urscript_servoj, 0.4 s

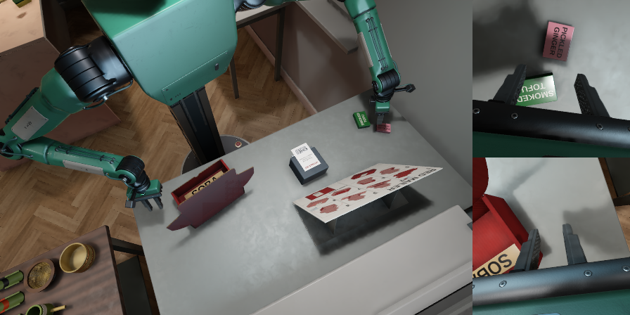R joints -44 54 -9 139 8 -72 73, 254 -360 147, 32 -14 -94, -42 -91 0, 31. L joints 31 74 -67 83 62 -46 62, 480 633 90, 20 17 -97, 66 -75 0, 66. Torso joints 816. Base. Camera 695 -182 1049, -41 19 -89, 58 81 -10
servoj([-0.7689, 0.9377, -0.1625, 2.4256, 0.1426, -1.2535, 1.2760]) # right
rq_move(184) # right
servoj([0.5401, 1.2945, -1.1741, 1.4558, 1.0777, -0.7959, 1.0757]) # left
rq_move(103) # left
set_torso([0.816])
set_base([0.000, 0.000, 0.0000])

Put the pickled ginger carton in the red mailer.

servoj([-0.7720, 0.9381, -0.1612, 2.4262, 0.1413, -1.2516, 1.2769]) # right
servoj([0.5594, 1.1240, -1.1638, 1.1561, 1.1597, -0.7410, 0.8531]) # left
rq_move(113) # left
